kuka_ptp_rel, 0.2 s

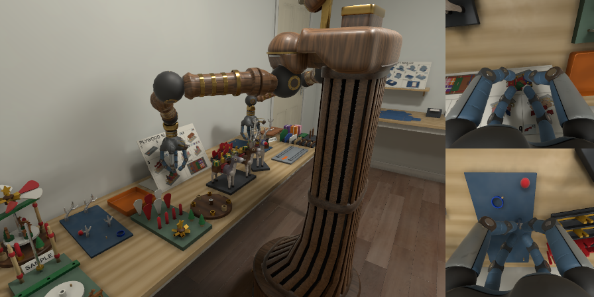R joints 62 81 -111 109 74 -73 6, 601 -332 84, 0 0 -100, 70 71 0, 21, tips 0 -21 176, 20 0 176, 0 19 176, -20 0 176. L joints 59 93 -117 105 86 -63 -4, 628 373 112, -1 0 -100, -65 76 0, 34, tips 0 27 178, 27 0 179, 0 -26 178, -26 0 179. Torso joints 386. Base. Camera -379 1232 711, 58 -73 -35, -79 -61 -2

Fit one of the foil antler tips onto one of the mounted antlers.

R: PTP_REL {A1 -0.09, A2 -0.23, A3 -0.14, A4 -0.28, A5 -0.19, A6 0.10, A7 -0.08}
R: GRIP(26.3)
R: SET_thumb({thumb_x 0.0, thumb_y -5.6, thumb_z 2.8})
R: SET_index({index_x 6.5, index_y 0.0, index_z 3.6})
R: SET_middle({middle_x 0.0, middle_y 6.5, middle_z 3.7})
R: SET_ring({ring_x -6.9, ring_y 0.0, ring_z 3.7})
L: GRIP(34.1)
